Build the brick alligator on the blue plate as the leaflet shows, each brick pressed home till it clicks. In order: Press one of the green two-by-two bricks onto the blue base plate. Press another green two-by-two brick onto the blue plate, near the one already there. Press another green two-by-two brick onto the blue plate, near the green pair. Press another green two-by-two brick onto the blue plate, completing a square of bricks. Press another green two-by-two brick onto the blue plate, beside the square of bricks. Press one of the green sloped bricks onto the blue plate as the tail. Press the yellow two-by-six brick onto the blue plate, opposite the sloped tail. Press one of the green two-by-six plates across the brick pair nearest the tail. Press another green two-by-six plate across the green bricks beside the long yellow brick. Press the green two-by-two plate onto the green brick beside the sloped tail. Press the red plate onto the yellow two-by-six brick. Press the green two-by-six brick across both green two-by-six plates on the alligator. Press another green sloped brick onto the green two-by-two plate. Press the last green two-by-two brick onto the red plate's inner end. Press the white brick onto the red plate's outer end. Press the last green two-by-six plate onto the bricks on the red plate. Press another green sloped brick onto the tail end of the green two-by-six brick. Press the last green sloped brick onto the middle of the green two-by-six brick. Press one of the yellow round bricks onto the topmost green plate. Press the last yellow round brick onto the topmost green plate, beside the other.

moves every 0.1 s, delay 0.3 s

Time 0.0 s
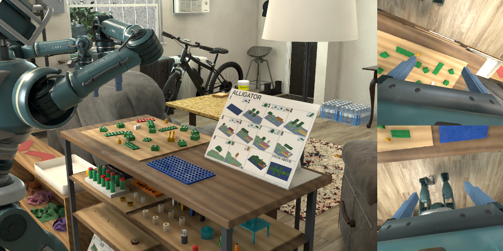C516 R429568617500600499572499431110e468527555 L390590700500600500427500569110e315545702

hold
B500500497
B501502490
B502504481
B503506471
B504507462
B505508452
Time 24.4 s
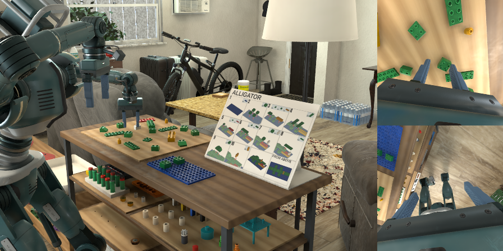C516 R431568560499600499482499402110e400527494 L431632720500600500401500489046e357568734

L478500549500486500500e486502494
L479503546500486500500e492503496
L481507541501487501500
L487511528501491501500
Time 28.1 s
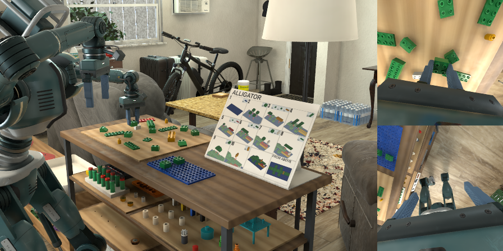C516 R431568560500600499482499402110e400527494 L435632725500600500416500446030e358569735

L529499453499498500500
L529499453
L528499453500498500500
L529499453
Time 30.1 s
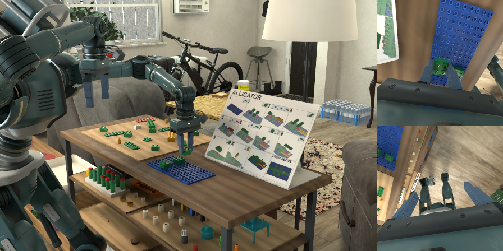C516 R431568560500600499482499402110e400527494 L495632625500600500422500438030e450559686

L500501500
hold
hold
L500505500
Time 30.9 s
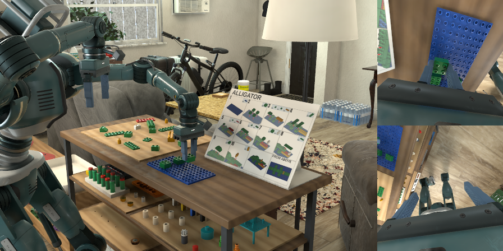C516 R431568560500600499482499402110e400527494 L498637621500600500422500438030e452562679

L500506500
L500504500
L500504500
hold
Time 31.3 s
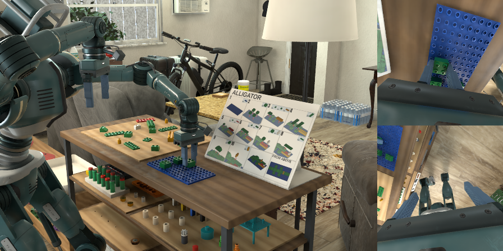C516 R431568560499600499482499402110e401526494 L498642621500600500422500438030e453564678

hold
L500504500
L500508500
L500511500
L500512500
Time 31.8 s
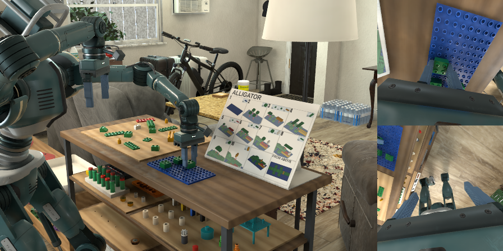C516 R431568560500600499482499402110e401526494 L498642621500600500422500438030e453565677

hold
hold
L500507501
L500504501
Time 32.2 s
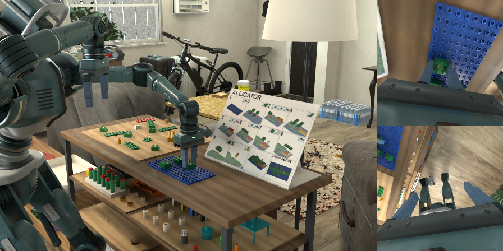C516 R430568560500600499482499402110e401526494 L498643621500600500422500438030e453566677

L500503500
hold
hold
hold
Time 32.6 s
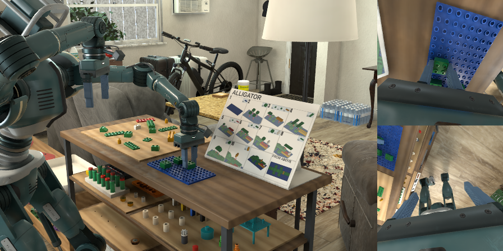C516 R431568560500600499482499402110e401526494 L498643621500600500422500438030e453565677

L500502500500501500505
L500501500500501500510
L500500500500500500509
L500498500500500500500
L500492500
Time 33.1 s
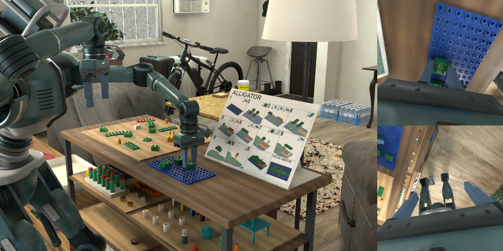C516 R431568560500600499482499402110e401526494 L498643621500600500422500438035e453565677

L500485503
L499479514500501500500
L498476527500503500507
L498483542500504500500
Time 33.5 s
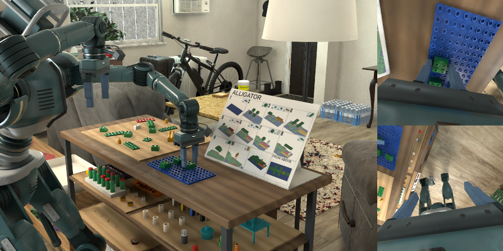C516 R431568560500600499482499402110e401526494 L498641621500600500422500438039e453565678

L498491552500505500500
L498497555500506501500
L498498555500506501500
L498499555500505500500
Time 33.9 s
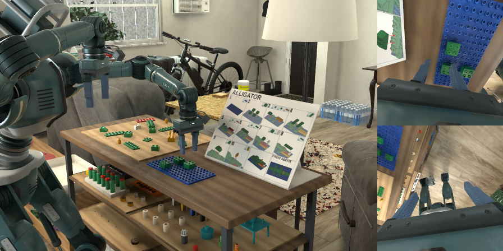C516 R431568560500600499482499402110e401526494 L497633635501600500419501441046e449560688

L500499556500505500500
L502499556500506500500e480497525
L503499555500506501500
L504499555501505501500
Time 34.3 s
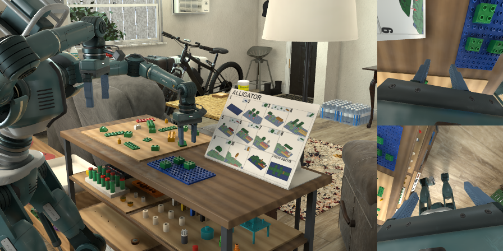C516 R431568560500600499482499402110e401526494 L497632663500600500414500450046e438560708

L506499555501505500500
L508500556500506500500
L509499555500506500500
L509499554500505500500
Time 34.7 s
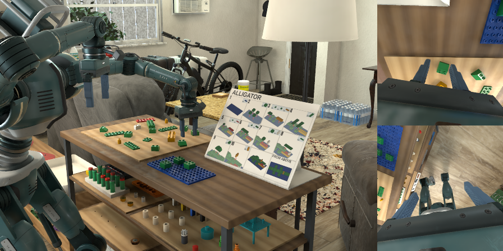C516 R431568560500600499482499402110e400527494 L498632683500600500410500456046e432560714

L510500553500505500500
L510503552501505500500
L509507545501505499500
L506510530500504499500
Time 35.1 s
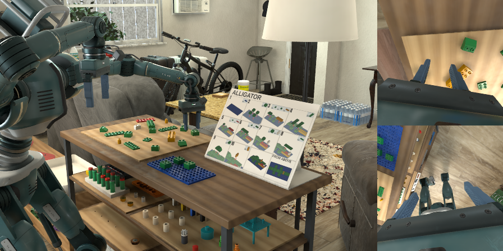C516 R431568560500600499482499402110e400527494 L502631707500600499407499463046e429561717

L504511517
L503507506
L501503501501500500500
hold
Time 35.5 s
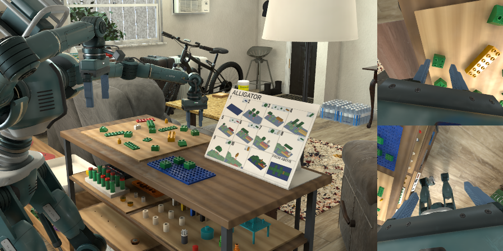C516 R431568560500600499482499402110e400527494 L505635724500600499405500469046e431565715

hold
L500506500
L499512499
L499514499
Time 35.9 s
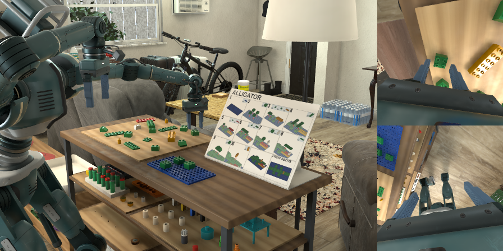C516 R431568560500600499482499402110e400527494 L506636725500600500405500470046e433566714

L500513500500500500491
L501509500
L500505499
hold
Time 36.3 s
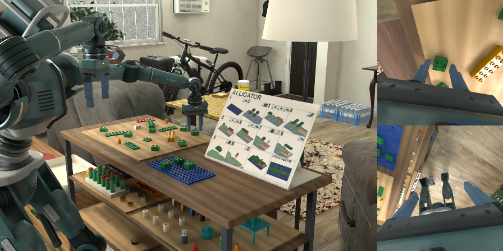C516 R431568560500600499482499402110e400527494 L505641725500600500405500469046e433567713

hold
hold
L500500501500500500462
hold
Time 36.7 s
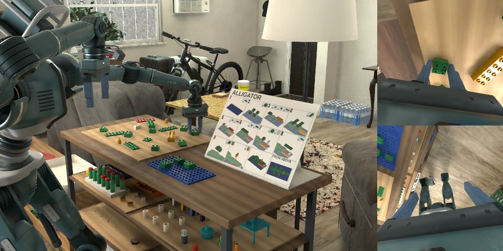C516 R431568560500600499482499402110e400527494 L505643724500600500405500469037e433569713

L500500500
hold
L500496499e500494500
L500490499
L499482491500499500500
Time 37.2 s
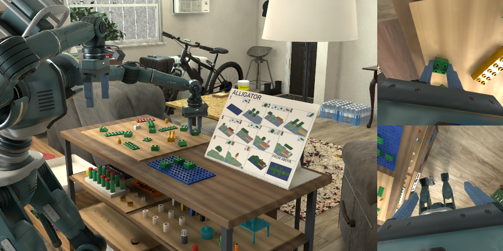C516 R431568560500600499482499402110e400527494 L505643725500600500405500469030e433569713

L496476478500497500500
L493477464500497500500
L491486454500496500500
L491494448500495501500
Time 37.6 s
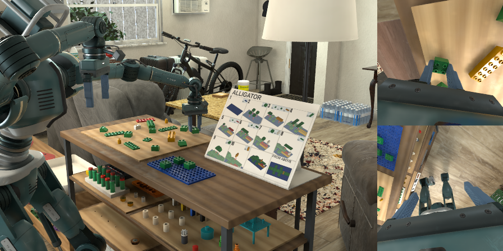C516 R431568560499600499482499402110e401526494 L505638723500600500405500469030e432565714

L491498446500495501500
L491499446499495500500
L491499446499495500500
L491499446500495500500e512494488
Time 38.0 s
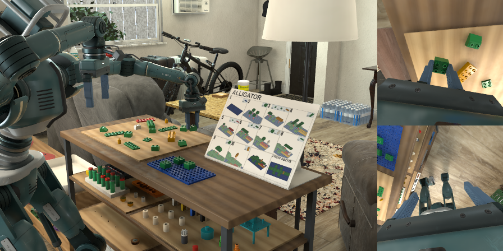C516 R431568560499600499482499402110e400527494 L501631702500600501407500462030e429561717

L491499446500495500500
L490499445500495500500
L490499446499495500500
L491500446499495500500
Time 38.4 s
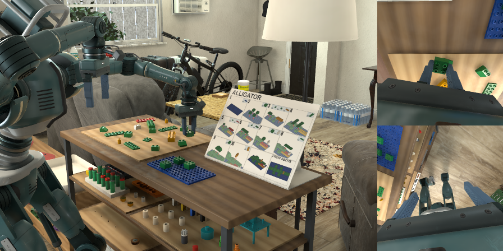C516 R431568560499600499482499402110e400527494 L498631681500600500410500456030e432559714

L491500446500495500500
L490499445500495500500
L490499446500495500500e518496470
L490499446500496500500e517496468
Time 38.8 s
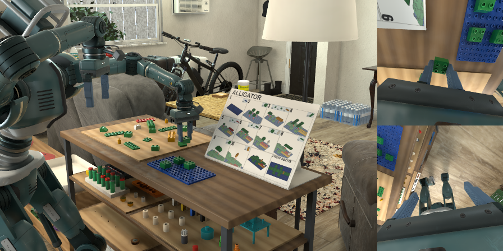C516 R431568560500600499482499402110e400527494 L494631658500600500414500450030e439558707

L491499446500496500500e517499464
L491502448499495500500e515502464
L492506451499495500500e513502463
L494509462500496500500
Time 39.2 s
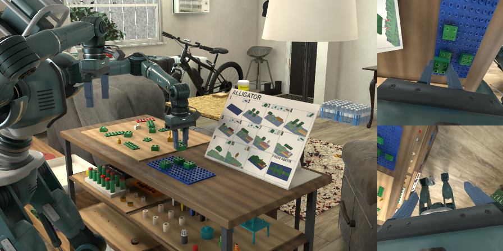C516 R431568560500600499482499402110e400527494 L489630634500600501417501444030e447557694

L496511477
L498510491
L499505498499500500500
L500501500
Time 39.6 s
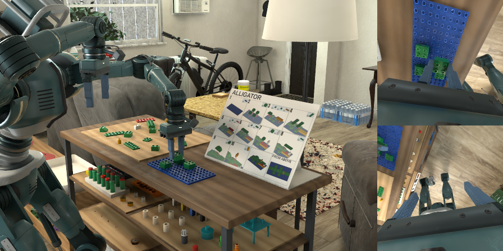C516 R431568560499600499482499402110e400526494 L486633614500600501421500438030e452558678

hold
hold
L501505501
L501511501
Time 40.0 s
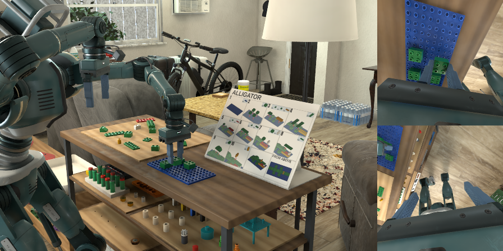C516 R431568560500600499482499402110e400527494 L485635611500600500422500438030e453560677

L500513501
L500512500
L500509499
L500506500
L500504500
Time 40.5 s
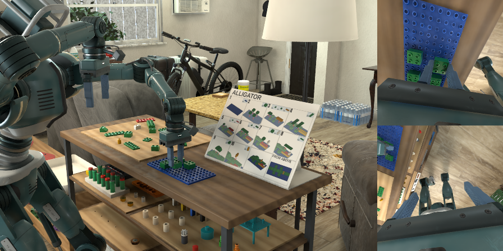C516 R431568560499600499482499402110e400527494 L485639612500600500422500438030e453562676

L500504500
hold
hold
L500504500
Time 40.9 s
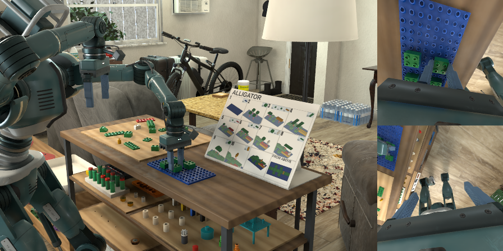C516 R431568560500600499482499402110e400527494 L485642612500600500422500438030e453563676

L500507500
L500510500
L500512500
hold
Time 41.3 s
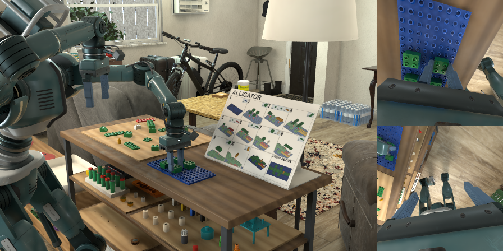C516 R430568560500600499482499402110e400526494 L485643611500600500422500438030e453564675

hold
L500507500
L500504500
L500503500
hold
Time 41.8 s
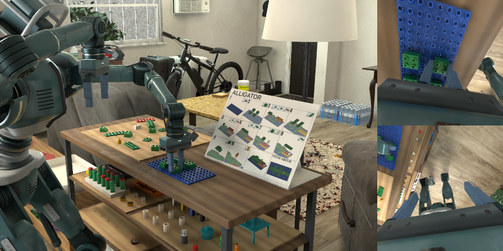C516 R430568560500600499482499402110e400526494 L485643611500600500422500438030e453564675

hold
L500502500500501500505
L500500500500501500510
L500500500500500500509
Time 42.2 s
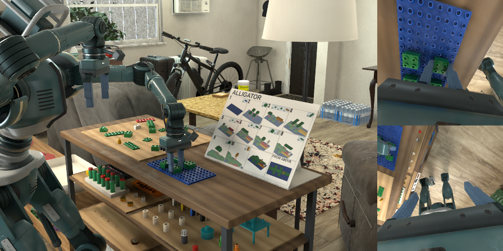C516 R431568560500600499482499402110e400527494 L485643611500600500422500438030e453564675

L500498500
L500493500
L501486502
L501480511500499500500
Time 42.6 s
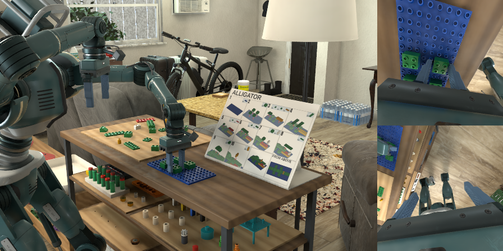C516 R431568560500600499482499402110e400527494 L485643611500600500422500438039e453564676

L501477524500497500507
L502483538500494500500
L502492548500493501500
L503497552500493501500
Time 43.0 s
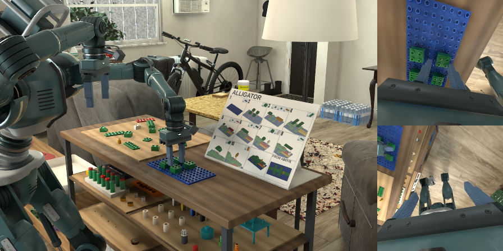C516 R431568560500600499482499402110e400526494 L486637615500600500422500437039e452561678

L503499553501492500500
L503499552501492500500e481496533
L503499553500492500500e480496531
L503499552500493500500
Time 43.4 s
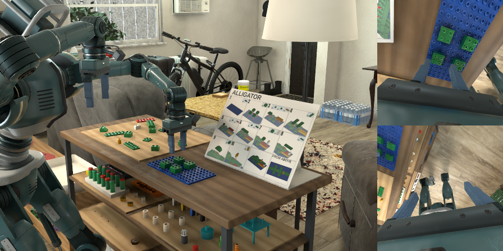C516 R431568560499600499482499402110e400527494 L487633635500600499429500429046e447559694

L502500552500493500500
L503499553500492500500
L503499553500492500500
L503499552501493500500
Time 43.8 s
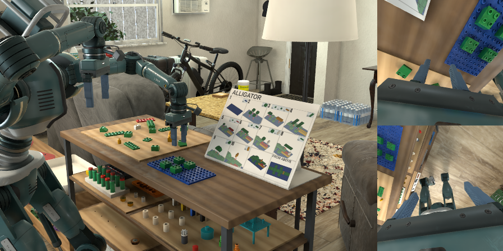C516 R431568560500600499482499402110e400527494 L488632661500600500439500421046e435558711

L503499553501493501500
L503499552500493501500
L503499553500492500500
L502499552501492500500e485499510
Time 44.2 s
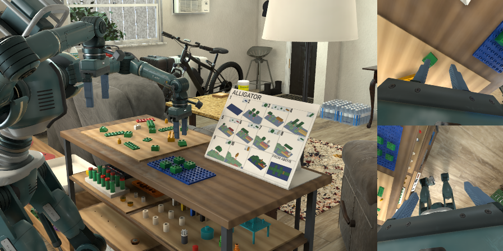C516 R431568560500600499482499402110e400527494 L490632684500600500448500414046e426559720

L503499552501492500500e489498507
L504499553500492500500
L503500553500493500500
L502500553500493500500
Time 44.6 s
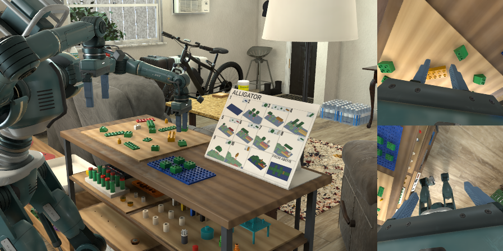C516 R431568560500600499482499402110e400527494 L491631704500600500457500410046e421560724

L502500552501492500500
L503503548501493499500
L503507542500494499500
L502510529500496500500
